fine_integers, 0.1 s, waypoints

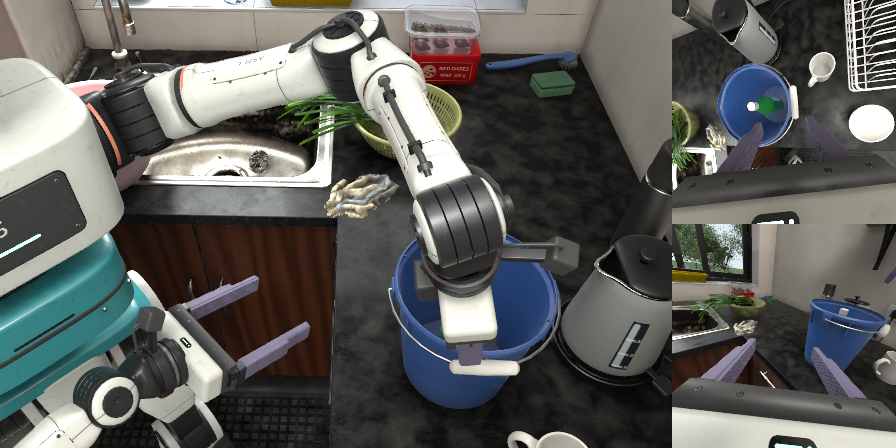R 280 262 176, 0 97 -26, 100 0 0, 104. L 524 362 306, -6 34 -94, 72 -64 -27, 79. Camera 706 -15 889, -50 47 -73, 69 73 0
27961,26235,17584,-13983,-13997,-10694,10381,52384,36249,30580,-25738,-11081,-1178,7877

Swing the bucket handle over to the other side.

27951,26188,17521,-14036,-13992,-10759,10381,52394,36235,33279,-25793,-11114,-1266,8965
